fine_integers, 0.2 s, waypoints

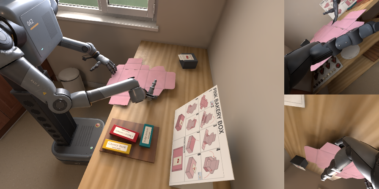R 659 27 925, 44 90 -1, 0 -1 -100, 96, tips 17 -13 122, 29 106 123, 6 107 124, -18 107 121. L 298 269 842, 21 -7 -98, -93 31 -22, 86, tips 124 -4 34, 29 -106 123, 6 -106 126, -18 -107 121. Base. Camera 587 -649 1605, 0 67 -74, 100 4 3
65918,2713,92461,-15483,3569,-3622,9600,1684,-1296,12184,2909,10630,12337,560,10682,12419,-1797,10683,12107,29805,26853,84155,-17553,24381,-2719,8609,12434,-364,3374,2909,-10627,12338,560,-10619,12611,-1799,-10698,12102,0,0,0

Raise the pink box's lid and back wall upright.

65916,2715,92452,-15485,3570,-3621,9600,1682,-1267,12195,2905,10594,12350,560,10705,12414,-1797,10676,12109,31554,26732,86266,-16737,24572,-3466,8810,12436,-341,3385,2905,-10594,12350,560,-11119,12211,-1800,-10705,12098,10,0,2
